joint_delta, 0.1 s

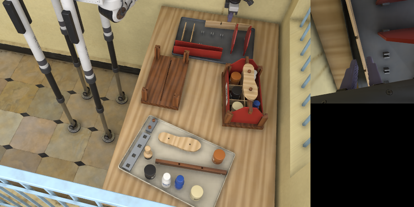R joints -62 97 104 65 78 81 -6, 796 329 90, 0 0 -100, 9 -100 0, 20. Torso joints 609. Base. Camera 678 -1031 1279, -12 51 -85, 97 22 0

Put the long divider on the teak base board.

R503480512495512481500500
